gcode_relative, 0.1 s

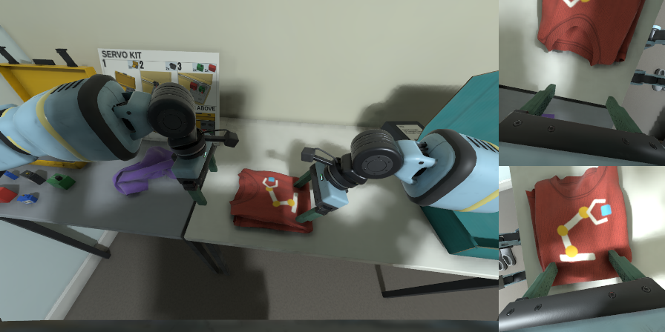R 459 -137 24, 5 43 -90, 99 -13 0, 95. L 482 108 70, -1 -9 -100, -99 12 0, 95. Base. Head 0 49. Camera 230 0 425, 66 0 -75, 0 -100 0

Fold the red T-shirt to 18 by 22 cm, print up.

T1 G91 G1 X0.0 Y0.0 Z0.0 A0.0 B0.0 C0.0 S95.3
